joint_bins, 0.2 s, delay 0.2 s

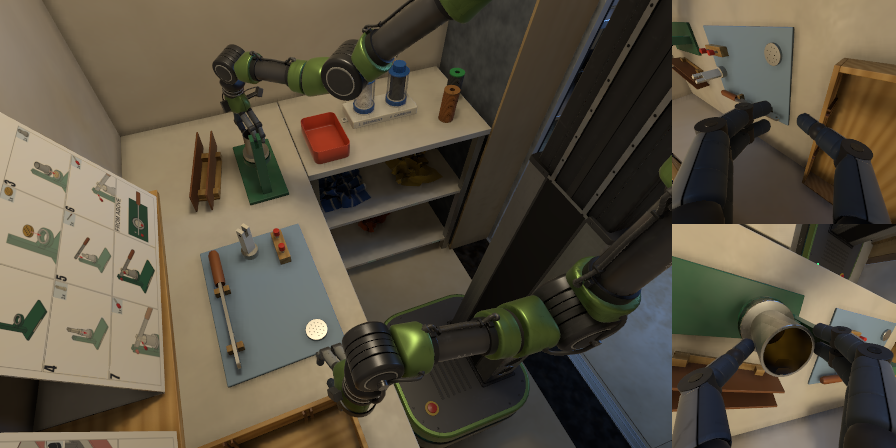R joints 45 37 48 -7 -69 -155, 492 -627 173, -14 35 -92, -34 86 38, 65, tips 0 -42 146, 12 40 147, -12 40 147. L joints -5 -2 105 -7 -92 -82, 499 120 198, 20 -56 -80, 6 83 -56, 28, tips 0 23 145, 12 -22 147, -12 -22 147. Torso joints 811. Base. Camera 553 363 993, -18 -58 -80, -94 33 -2

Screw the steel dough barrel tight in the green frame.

128 128 128 129 128 126 130 128 128 128 128 128 128 128 128 128 128 128 128 128 128 128 58 128 128 128 128 128 128 128 128 128 128 128 128 128
